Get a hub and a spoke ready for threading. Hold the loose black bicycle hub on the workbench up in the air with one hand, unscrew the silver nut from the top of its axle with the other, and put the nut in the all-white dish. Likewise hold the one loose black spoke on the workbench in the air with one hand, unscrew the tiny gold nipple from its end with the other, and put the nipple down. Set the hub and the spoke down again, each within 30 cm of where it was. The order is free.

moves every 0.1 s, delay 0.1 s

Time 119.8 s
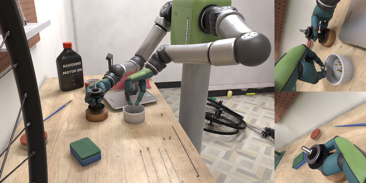C522 R462600466518525405402516486006t515535623i524555625m506557625r490543555l477542550e501600595 L499600463491589456600509497004t515467625i516439626m507456567r490459560l478459554e583539420

Rt501497500i500503500m500503499
Rt500489501i501514500m500511500r500499502l500500503
Rt500484501i501520500m500519500r500497508l501498505
Rt499486501i499522500m500517501r500498507l502497508
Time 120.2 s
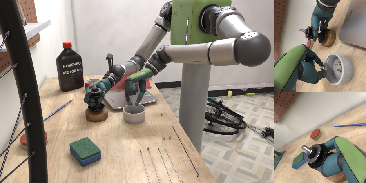C522 R462600466518525405402516486014t516531623i524559625m506561624r490543556l477542551e501600595 L499600463491589456600509497004t515467625i516439626m507456567r490459560l478459554e583539420

Ri499510501m500508501r500498510l501498506
Rt500498500i499501500r500500509l501499506
Ri500497500m500498500l501500506
R500502500r500501505l501500505
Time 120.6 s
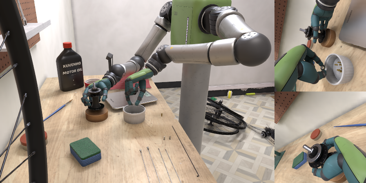C522 R462600466518525405402516486044t515518624i524577625m506577625r490539567l479539559e501600595 L499600463491589456600509497004t515467625i516439626m507456567r490459560l478459554e583539420

hold
R500502500r500501501l500500503
R500502501l500500502
R499502502 Lt501495499
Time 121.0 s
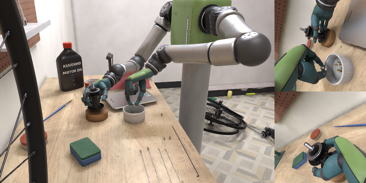C522 R462600466518526405402516486042t515518624i524575625m506575625r490540571l479539564e501600595 L499600463491589456600509497004t515467625i516439626m507456567r490459560l478459554e583539420

R499502504r500501499l500499500
R498501506l500499499
R498501507r500501498l500499498
R498500509r500500498l500500498
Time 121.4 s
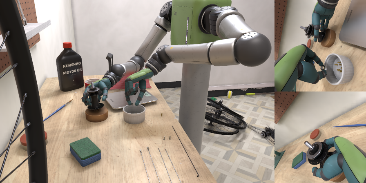C522 R461600468518525405402516486042t515518624i524575625m506575625r490541570l479538564e501600597 L499600463491589456600509497004t516467625i516439626m507456567r490459560l478459554e583539420

R498499512r500500498l500500498
R497500517
R496500521r500499498l500500498
R494495529e493498529
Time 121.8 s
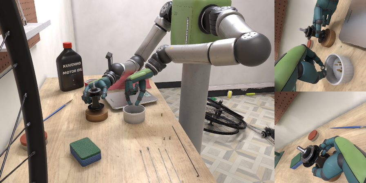C522 R460601473518525405402516486042t515518624i524575625m506575625r490541568l479538562e500600602 L499600463491589456600509497004t516467625i516439626m507456567r490459560l478459554e583539420

R493487539l500501499e490494539
R493479540e488490539
R495472531l500501499e487487530
R496470522e486486521
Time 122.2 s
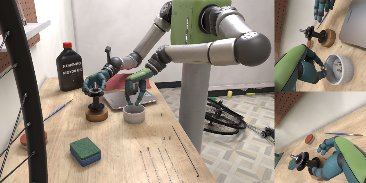C522 R458595488518525405402516486042t515518624i524575625m506575625r490540566l479539560e497598617 L499600463491589456600509497004t516467625i516439626m507456567r490459560l478459554e583539420

R497474516e488488515
R497481512e492491511
R498485509e494493508
R499491506e496495506
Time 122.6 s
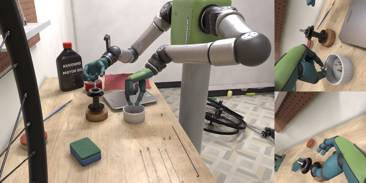C522 R456584496518525405402516486042t515518624i524575625m506575625r490540566l479539559e492593624 L499600463491589456600509497004t516467625i516439626m507456567r490459560l478459554e583539420

hold
R500499500
hold
hold
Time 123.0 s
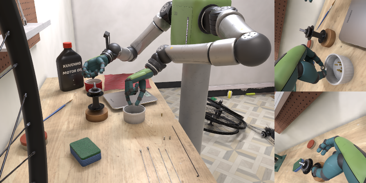C522 R456582498518525405402516486042t515518624i524575625m506575625r490540566l479539559e491592625 L499600463491589456600509497004t516467625i516439626m507456567r490459560l478459554e583539420

L500501500500501499500
L501504499499503499500
L502505498498503498500
L502505498498503498500
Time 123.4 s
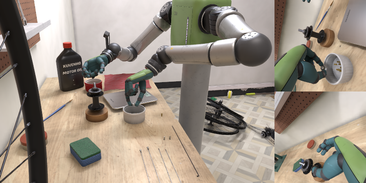C522 R456582498518525405402516486042t515518624i524575625m506575625r490540566l479539559e491592625 L499601463491589455600507494004t516467625i516439626m507456567r490459560l478459554e584539420

L502505499498504498500
L502506499
L500506498
L499506499
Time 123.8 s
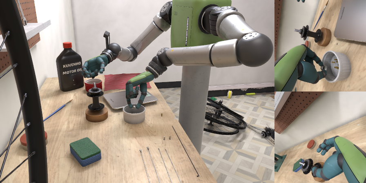C522 R456582498518525405402516486042t515518624i524575625m506575625r490540566l479539559e491592625 L500604462491588453599505490004t516467625i516439626m507456567r490459560l478459554e585539420

L500505499
L500505499
L500506499
L499506499
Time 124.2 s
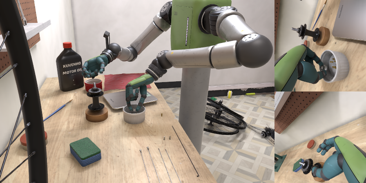C522 R456582498518525405402516486042t515518624i524575625m506575625r490540566l479539559e491592625 L500606461491588454599505490004t516467625i516439626m507456567r490459560l478459554e585540420

L500506499
L500505499
L500505499
L499505499
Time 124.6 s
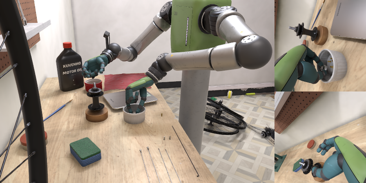C522 R456582498518525405402516486042t515518624i524575625m506575625r490540566l479539559e491592625 L500609461491588454599505490004t516467625i516439626m507456567r490459560l478459554e585542420

L499506499
L500506499
L500506499
L500505499
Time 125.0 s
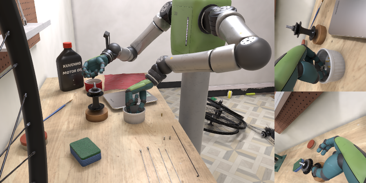C522 R456582498518525405402516486042t515518624i524575625m506575625r490540566l479539559e491592625 L500611461491588454599505490004t516467625i516439626m507456567r490459560l478459554e584542420

L500505499
L500506499
L500506499t502495498
hold
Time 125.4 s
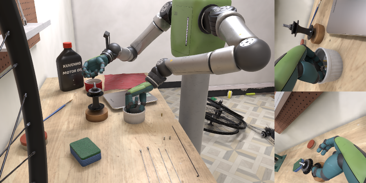C522 R456582498518525405402516486042t515518624i524575625m506575625r490540566l479539559e491592625 L500613460491588454599505490004t516467625i516439626m507456567r490459560l478459554e584543420

hold
hold
Lt500496499i500504499
Lt500499500i500501500
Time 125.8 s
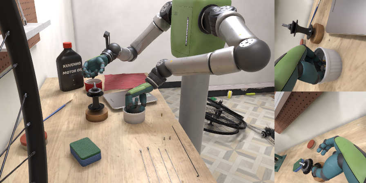C522 R456582498518525405402516486042t515518624i524575625m506575625r490540566l479539559e491592625 L500614460491588454599505490004t517467624i516439626m507456567r490459560l478459554e584544420

Lt500501500i500499500
Lt500501500i500499500
Lt500502500i500498500
Lt500503500i500498500
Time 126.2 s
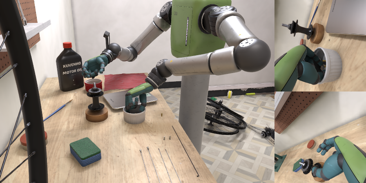C522 R456582498518525405402516486042t515518624i524575625m506575625r490540566l479539559e491592625 L500614460491588454599505490007t517468624i516437626m507456567r490459560l478459554e584544420

hold
hold
hold
L500498500t501501500
L500496501
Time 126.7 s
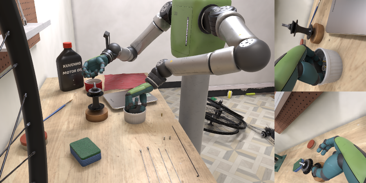C522 R456582498518525405402516486042t515518624i524575625m506575625r490540566l479539559e491592625 L500614460491588454599505490010t516470624i516436626m507456567r490459560l478459554e584544420

L500492502t499500500i500499500m500500501r500500501l500500501
L500489502m500501503r500501503l501501503
L501485502m500500505r500502503l501502503
L501480503t499500500i499500500m499500505r500502503l501501503
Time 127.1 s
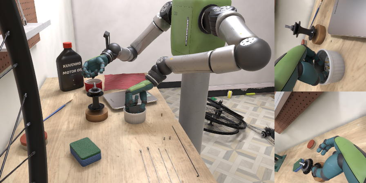C522 R456582498518525405402516486042t515518624i524575625m506575625r490540566l479539559e491592625 L500611461491588454599505490010t516471624i516435626m507456569r490459561l478460555e585543420

L502468504m499500502r500500502l500500502e503485498
L503458502t499503500i499498500m500500502r500500502l500500502
L505460494t500508500i500492499l500500502
L506468485t500509500i500491499r500500502
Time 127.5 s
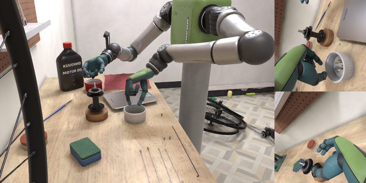C522 R456582498518525405402516486042t515518624i524575625m506575625r490540566l479539559e491592625 L500597462491588454599505490011t515471624i515435626m506457573r490460564l479461558e586537419

R500500500 L505475481t500507500i500493500
L504480483
L503486487
L502490491
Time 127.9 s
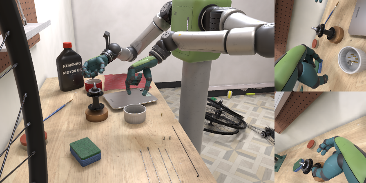C522 R456582498518525405402516486042t515518624i524575625m506575625r490540566l479539559e491592625 L503585454491588454599505490025t515480624i515425625m507456574r490460566l479461559e598532419

L501495495
L500498498
hold
hold
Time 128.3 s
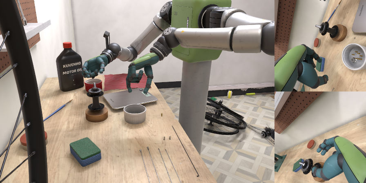C522 R456582498518525405402516486042t515518624i524575625m506575625r490540566l479539559e491592625 L503583452491588454599505490025t515481624i515425626m507456574r490460566l479461559e599531419

hold
hold
hold
hold
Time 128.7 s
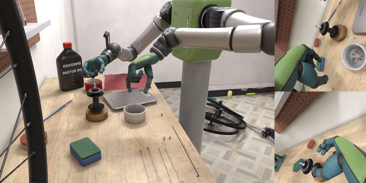C522 R456582498518525405402516486042t515518624i524575625m506575625r490540566l479539559e491592625 L503583452491588454599505490025t515481624i515425626m507456574r490460566l479461559e599531419

hold
hold
hold
hold
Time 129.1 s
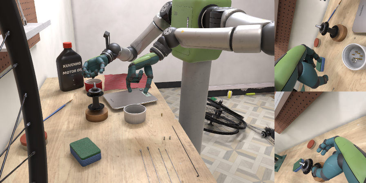C522 R456582498518525405402516486042t515518624i524575625m506575625r490540566l479539559e491592625 L503583452491588454599505490025t515481624i515425626m507456574r490460566l479461559e599531419

done
